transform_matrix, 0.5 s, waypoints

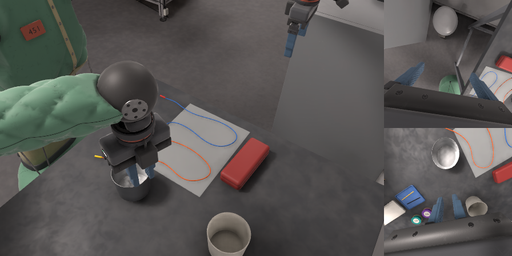R 734 -302 989, 0 -1 -100, 41 91 -1, 22. L 840 283 989, 0 0 -100, 0 -100 0, 110. Camera 1002 -579 1525, -34 59 -73, 86 50 0
right matrix: -0.912 0.411 -0.001 0.734 0.411 0.912 -0.006 -0.302 -0.002 -0.006 -1.000 0.989; gripper: 0.022
left matrix: 1.000 0.002 -0.002 0.840 0.002 -1.000 0.002 0.283 -0.002 -0.002 -1.000 0.989; gripper: 0.110

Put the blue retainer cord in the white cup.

right matrix: -0.534 0.846 0.000 0.764 0.846 0.534 0.001 -0.145 0.001 0.001 -1.000 0.945
left matrix: 1.000 0.002 -0.001 0.840 0.002 -1.000 0.002 0.284 -0.001 -0.002 -1.000 0.989
